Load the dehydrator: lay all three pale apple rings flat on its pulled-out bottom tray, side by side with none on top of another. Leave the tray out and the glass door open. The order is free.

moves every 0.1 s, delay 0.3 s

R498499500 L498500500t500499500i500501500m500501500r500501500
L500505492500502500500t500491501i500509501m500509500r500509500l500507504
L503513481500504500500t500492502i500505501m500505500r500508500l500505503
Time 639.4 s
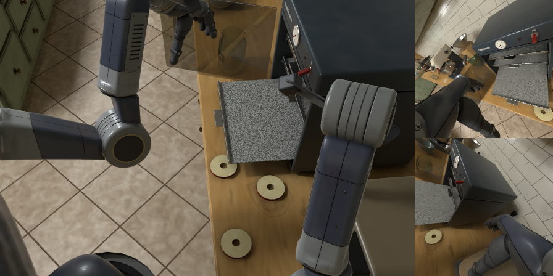C551 R556629348500600500565500576096t515488623i521606624m504606625r487607622l472604602e537644289 L490624414500600500435500424096t515512623i521394624m504394625r487393622l472396602e456640365

L507521469500508500500t500479503i500511502m500508500r500507500l500506503
L509526461500512499500t500498500i500502500m500501500
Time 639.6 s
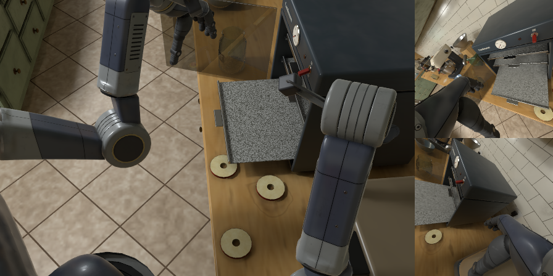C551 R556629349500600500565500576096t515488623i521606624m504606625r487607622l472604602e537644289 L491625413500600500435500424096t515509624i521398625m504397625r488396622l472397603e456641364

L510529458500514499500t500486501i500508501m500504500
L510531458500515500500t500507498i500498499m500502500
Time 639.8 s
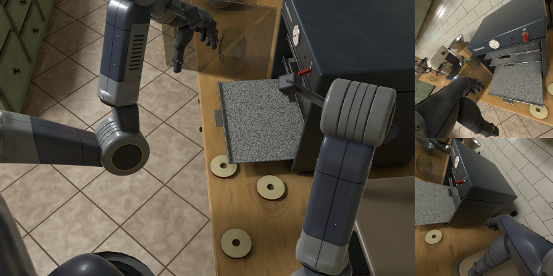C551 R556629349500600500565500576096t515488623i521606624m504606625r487607622l472604602e537644289 L493629407500600500430500428084t515500626i521403626m504401625r488402622l472402606e455645360

L510532458500515500500t500492500i500504500m500505500
L510531459500515500500t500508499i500497499m500501500
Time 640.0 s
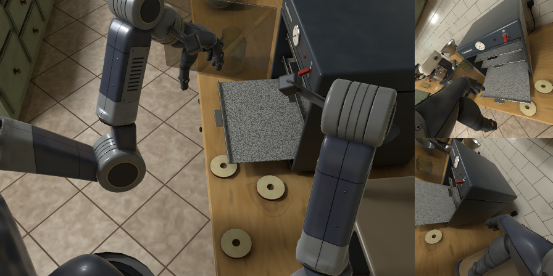C551 R556629348500600500565500576096t515488623i521606624m504606625r487607622l472604602e537644289 L495636397501600500423501436077t515496626i521406626m504403625r488403622l472403606e452652354

L509531459499515500500m500499500
L509532458499515499500t500508499
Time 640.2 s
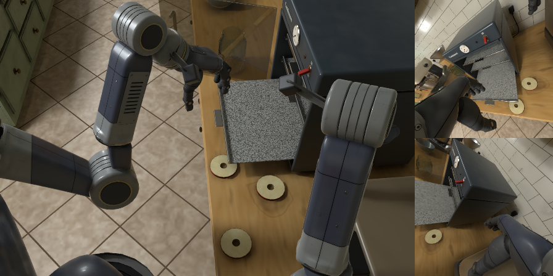C551 R556629348500600500565500576096t515488623i521606624m504606625r487607622l472604602e537644289 L498643388500600501416501446075t515496625i521407626m504405625r488403622l472403606e448658349

L510533459500515499500
L510532459500515500500
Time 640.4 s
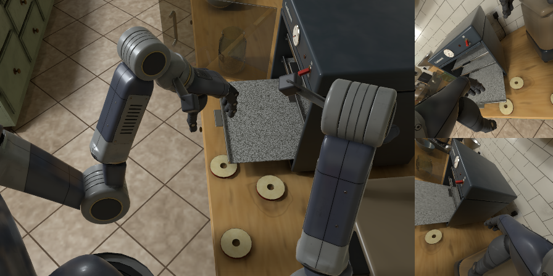C551 R556629348500600500565500576096t515488623i521606624m504606625r487607622l472604602e537644289 L501650379500600500410500456079t515499625i521406625m504405625r488403622l472403606e444663345

L509533460500514500500
L509534460500514499500e477514488
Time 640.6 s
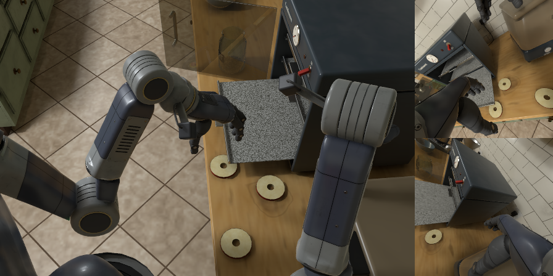C551 R556629348500600500565500576096t515488623i521606624m504606625r487607622l472604602e537644289 L504658370501600500406501467082t515502625i521405625m504404625r488403622l472403606e438668341

L509534461499515499500
L509535462499515499500
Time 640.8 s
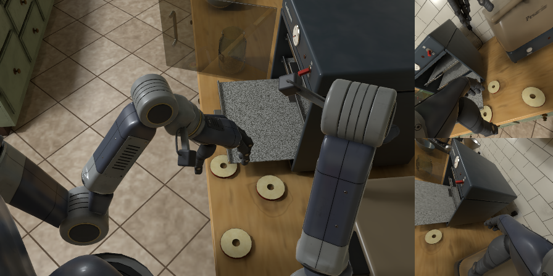C551 R556629348500600500565500576096t515488623i521606624m504606625r487607622l472604602e537644289 L506665361500600501403501477083t515502625i521405625m504404625r488403622l472403606e433672339

L508535465500514499500
L507532470500512499500
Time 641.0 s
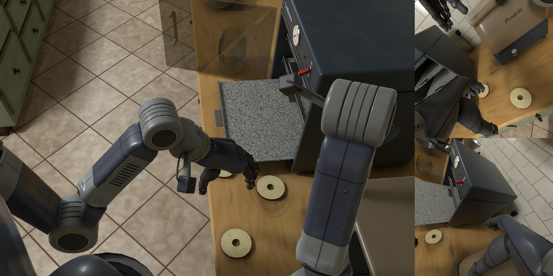C551 R556629348500600500565500576096t515488623i521606624m504606625r487607622l472604602e537644289 L509673352501600500401501489083t515502625i521405625m504404625r488403622l472403606e429675336

L504527478500509500500
L502522487500505500500
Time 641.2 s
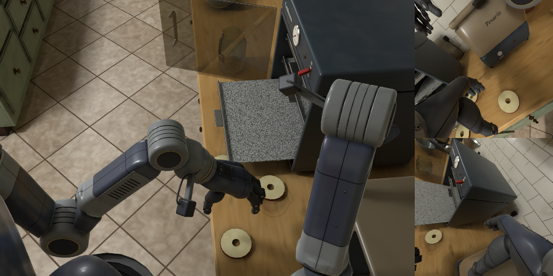C551 R556629348500600500565500576096t515488623i521606624m504606625r487607622l472604602e537644289 L511681344501600500400501500083t515502625i521405625m504404625r488403622l472403606e424677335

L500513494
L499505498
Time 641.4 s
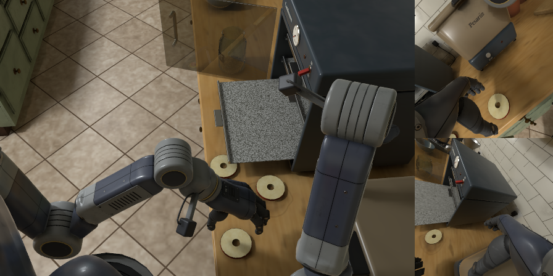C551 R556629348500600500565500576096t515488623i521606624m504606625r487607622l472604602e537644289 L513687339501600500400501507083t515502625i521405625m504404625r488403622l472403606e422678335

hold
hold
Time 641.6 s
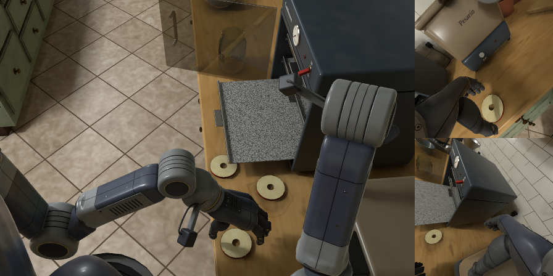C551 R556629348500600500565500576096t515488623i521606624m504606625r487607622l472604602e537644289 L513691337501600500400501509083t515502625i521405625m504404625r488403622l472403606e420678335

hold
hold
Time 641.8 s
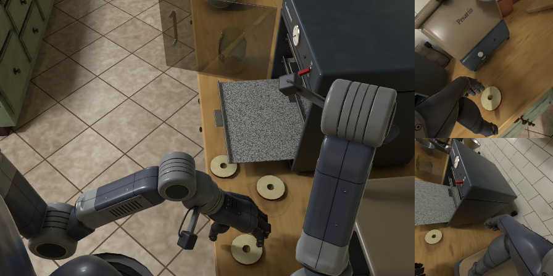C551 R556629349500600500565500576096t515488623i521606624m504606625r487607622l472604602e537644289 L513691337501600500400501509083t515502625i521405625m504404625r488403622l472403606e420679335

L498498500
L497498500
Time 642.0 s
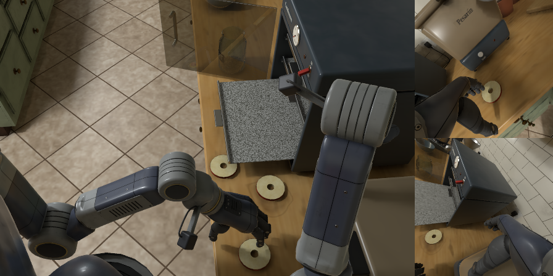C551 R556629348500600500565500576096t515488623i521606624m504606625r487607622l472604602e537644289 L513691337501600500400501509083t515502625i521405625m504404625r488403622l472403606e420678335

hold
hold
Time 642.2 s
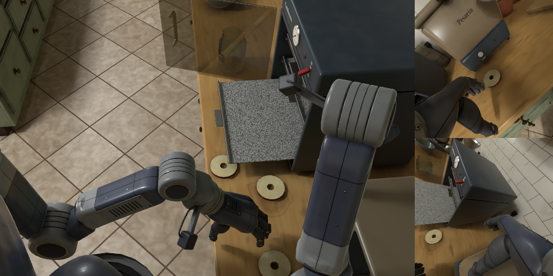C551 R556629348500600500565500576096t515488623i521606624m504606625r487607622l472604602e537644289 L513691337501600500400501508083t515502625i521405625m504404625r488403622l472403606e420678335

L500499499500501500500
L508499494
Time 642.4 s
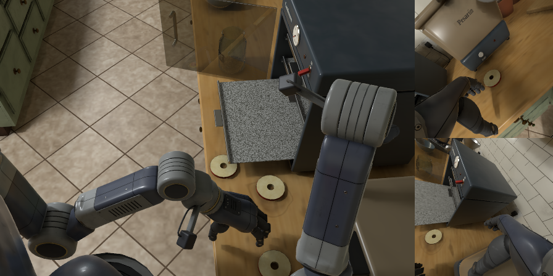C551 R556629348500600500565500576096t515488623i521606624m504606625r487607622l472604602e537644289 L513690337501600500400501508083t515502625i521405625m504404625r488403622l472403606e420679335

L517499488500502500500
L524499483500504500500
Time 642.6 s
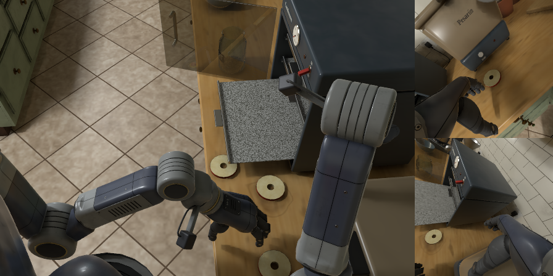C551 R556629348500600500565500576096t515488623i521606624m504606625r487607622l472604602e537644289 L513690337501600500400501509083t515502625i521405625m504404625r488403622l472403606e420678335

L528498480500504499500
L526498481500504499500
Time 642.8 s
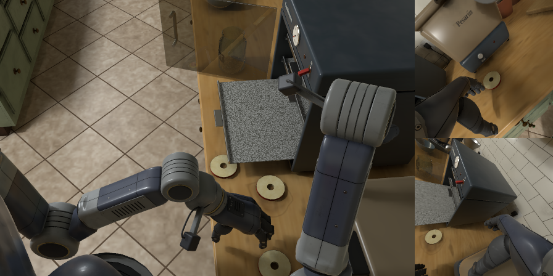C551 R556629349500600500565500576096t515488623i521606624m504606625r487607622l472604602e537644289 L517690334501600500401501510083t515502625i521405625m504404625r488403622l472403606e424677335

L522499484500504499500
L517500488
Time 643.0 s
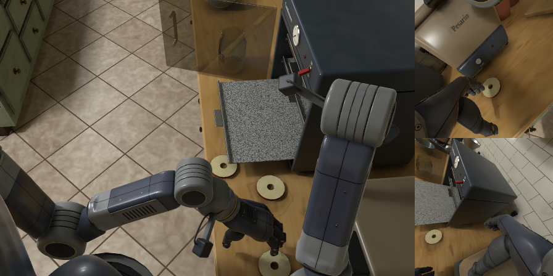C551 R556629348500600500565500576096t515488623i521606624m504606625r487607622l472604602e537644289 L524690330501600500401501514083t515502625i521405625m504404625r488403622l472403606e429674334

L511500491
L505500495
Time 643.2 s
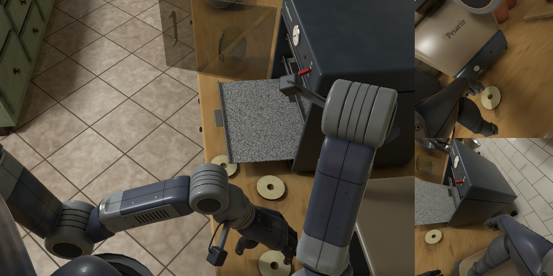C551 R556629348500600500565500576096t515488623i521606624m504606625r487607622l472604602e537644289 L529690327501600500401501517083t515502625i521405625m504404625r488403622l472403606e433672333

hold
hold
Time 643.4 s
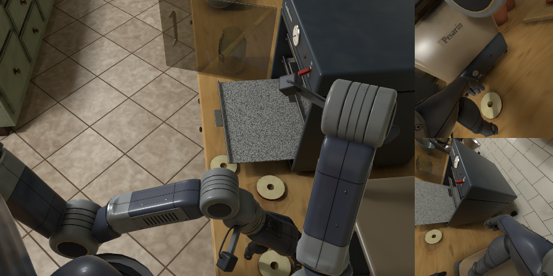C551 R556629348500600500565500576096t515488623i521606624m504606625r487607622l472604602e537644289 L532690325501600500402501517083t515502625i521405625m504404625r488403622l472403606e435670332

hold
hold
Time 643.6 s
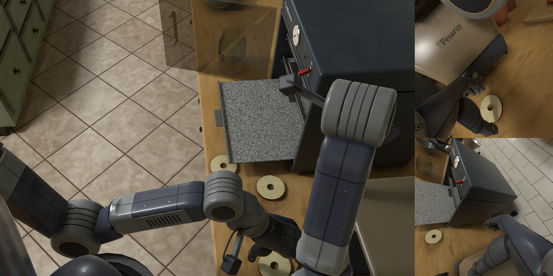C551 R556629348500600500565500576096t515488623i521606624m504606625r487607622l472604602e537644289 L533690324502600500402502517083t515502625i521405625m504404625r488403622l472403606e435670332

hold
L498500500
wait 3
L498501500
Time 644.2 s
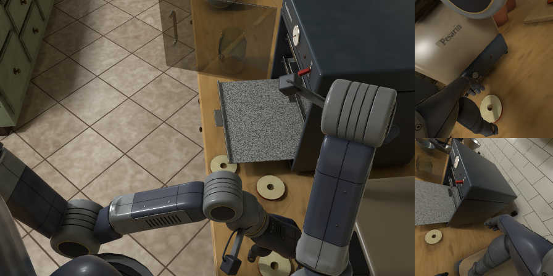C551 R556629348500600500565500576096t515488623i521606624m504606625r487607622l472604602e537644289 L533691324502600500402502517083t515502625i521405625m504404625r488403622l472403606e435670332

L498503500
L498504500
L499505500
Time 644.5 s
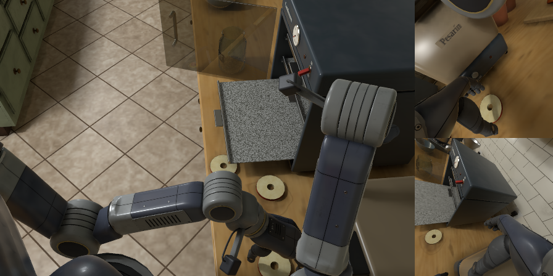C551 R556629348500600500565500576096t515488623i521606624m504606625r487607622l472604602e537644289 L533691324502600500402502517083t515502625i521405625m504404625r488403622l472403606e435670332

L499505500e500500497
L498504500
